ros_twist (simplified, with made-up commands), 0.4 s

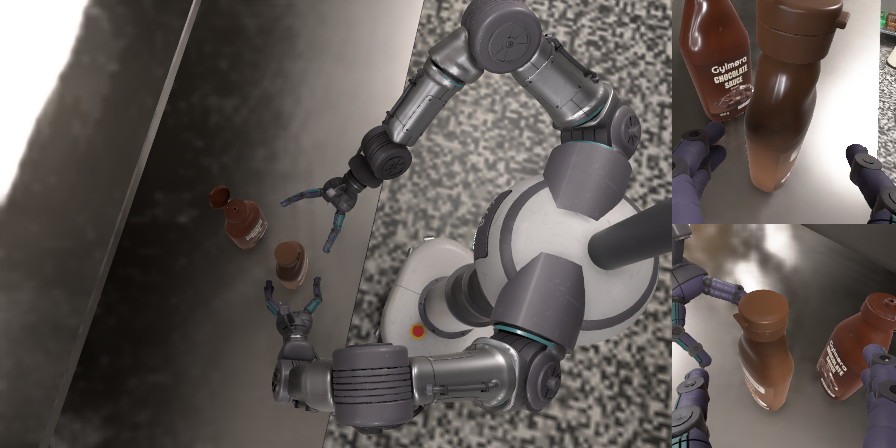R 373 96 174, 43 75 -50, 90 -41 15, 83, tips 0 -50 96, 8 49 97, -8 50 97. L 362 190 114, 44 -77 -47, -86 -51 3, 68, tips 0 41 96, 8 -38 97, -8 -38 97. Camera 245 262 999, 10 -22 -97, -92 -40 -1

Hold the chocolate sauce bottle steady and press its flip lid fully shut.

right_twist: {linear: {x: 0.050, y: -0.064, z: -0.051}, angular: {x: 0.34, y: -0.03, z: -0.04}}
right_gripper: {position: 0.083}
right_thumb: {thumb_x: 0.000, thumb_y: 0.000, thumb_z: 0.000}
right_index: {index_x: 0.000, index_y: 0.000, index_z: 0.000}
right_middle: {middle_x: 0.000, middle_y: 0.000, middle_z: 0.000}
left_twist: {linear: {x: 0.030, y: -0.020, z: 0.216}, angular: {x: 0.19, y: 0.24, z: 0.68}}
left_gripper: {position: 0.072}
left_thumb: {thumb_x: 0.000, thumb_y: -0.005, thumb_z: 0.000}
left_index: {index_x: 0.000, index_y: 0.000, index_z: 0.000}
left_middle: {middle_x: 0.000, middle_y: 0.000, middle_z: 0.000}
